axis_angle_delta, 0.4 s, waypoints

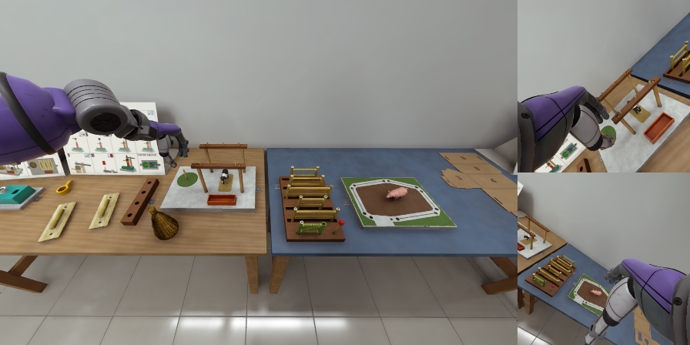R 273 -400 471, 0 0 -100, 100 0 0, 96, tips 15 -12 123, 21 106 124, 4 106 125, -13 107 122. L 542 236 226, 1 -1 -100, -97 24 -1, 30, tips 15 -24 125, 23 -69 126, 7 -69 125, -10 -41 66. Base. Head 0 45. Camera 155 0 549, 71 0 -70, 0 -100 0

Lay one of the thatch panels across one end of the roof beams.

right position: 0.0 0.0 0.0
left position: -4.3 2.9 0.2; rotation: 0.12 0.20 -0.97 4.0; gripper: 3.0; thumb: 0.1 0.0 0.0; index: 0.0 0.1 0.0; middle: 0.0 0.0 0.0; ring: 0.0 0.0 0.0
base: 0.0 0.0 0.0
